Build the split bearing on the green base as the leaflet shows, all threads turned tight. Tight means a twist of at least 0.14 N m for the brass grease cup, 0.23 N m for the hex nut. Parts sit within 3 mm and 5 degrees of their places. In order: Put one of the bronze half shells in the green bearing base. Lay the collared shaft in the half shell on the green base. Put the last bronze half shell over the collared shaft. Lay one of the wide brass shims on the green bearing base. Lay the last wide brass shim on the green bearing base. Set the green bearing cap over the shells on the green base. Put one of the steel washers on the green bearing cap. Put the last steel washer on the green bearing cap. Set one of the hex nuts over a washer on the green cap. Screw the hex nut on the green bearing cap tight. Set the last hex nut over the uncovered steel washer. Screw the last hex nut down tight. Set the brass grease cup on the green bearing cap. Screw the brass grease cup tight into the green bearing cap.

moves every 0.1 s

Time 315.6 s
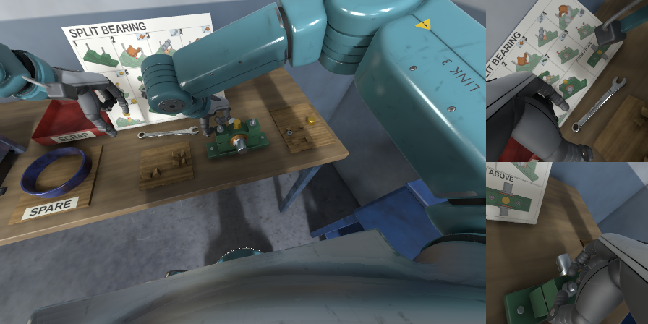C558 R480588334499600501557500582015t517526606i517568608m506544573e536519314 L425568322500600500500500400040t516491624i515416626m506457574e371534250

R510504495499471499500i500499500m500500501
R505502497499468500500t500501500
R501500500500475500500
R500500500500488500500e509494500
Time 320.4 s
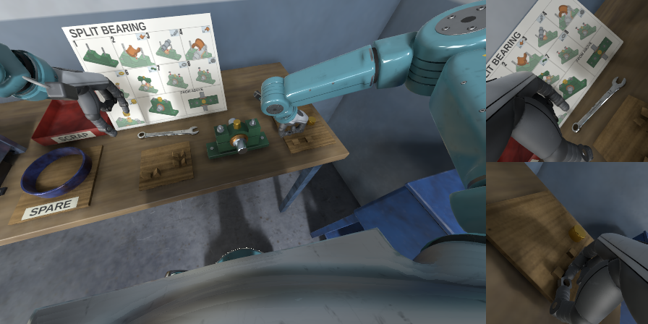C558 R541611349500600500593500537005t518532606i518560608m506544570e577530317 L425568322500600500500500400040t516491624i515416626m506457574e371534250

Rm500500497
Rm500500497
hold
R499494500m500500497
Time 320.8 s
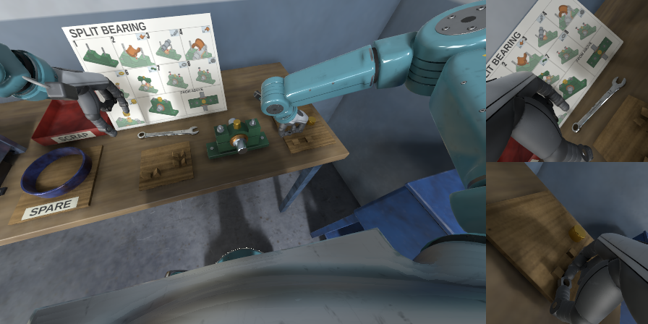C558 R541611349500600500593500537005t518532606i518560608m506544567e577530317 L425568322500600500500500400040t516491624i515416626m506457574e371534250

R498484500
R496478499500495500500m500500497
R494479499500487500500
R491481498500479500500
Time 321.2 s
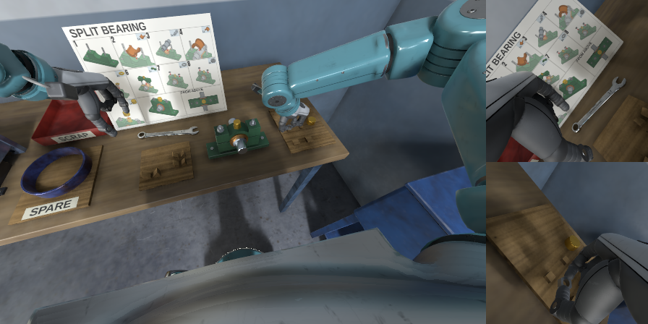C558 R538602349500600500587500549005t518532606i518560608m506544564e578525316 L425568322500600500500500400040t516491624i515416626m506457574e371534250

R488481497500474500500m500501499e509481494
R486480497500472500500
R485480497500471500500
R485480497500471500500
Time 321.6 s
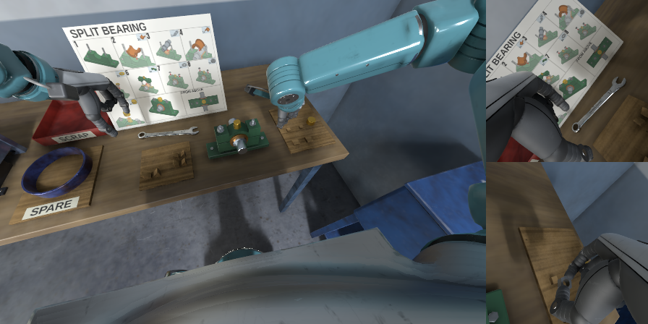C558 R532594347500600500560500580005t518532606i518560608m506545563e582519313 L425568322500600500500500400040t516491624i515416626m506457574e371534250

R485480496500471500500
R485481496500471501500e514487490
R485481497499471501500
R486483497499472500500
